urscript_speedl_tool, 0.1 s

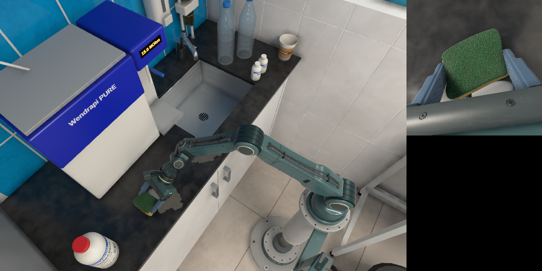R -270 985 312, -60 64 -48, -62 0 78, 78. Camera 1905, -5 85 52, 100 6 0

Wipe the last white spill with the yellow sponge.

speedl(in_tool([-0.105, 0.045, -0.115, 0.00, 0.00, 0.00]), a=5)
rq_move(79)
